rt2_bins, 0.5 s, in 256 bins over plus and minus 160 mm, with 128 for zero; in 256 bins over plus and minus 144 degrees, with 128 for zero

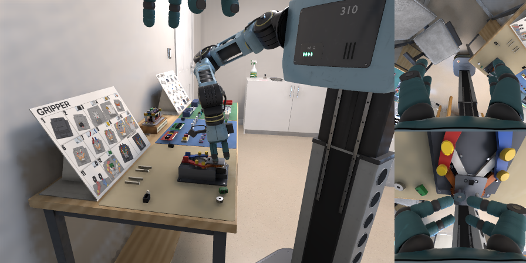R 285 -196 61, -16 11 -98, -55 -83 0, 18, tips 19 -17 109, 19 17 109, -19 17 109, -19 -17 108. L 563 87 448, 0 0 -100, 0 -100 0, 112, tips 19 66 131, 19 -66 131, -19 -66 131, -19 66 131. Base. Camera 695 350 401, -47 -82 -33, -87 50 0

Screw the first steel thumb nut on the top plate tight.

0 131 110 128 128 128 183 214 128 128 128 128 128 128 128 128 128 128 128 128 128 128 128 128 128 128 0 128 128 128 128 128 128 128 128 128 128 128 128 128 128 128
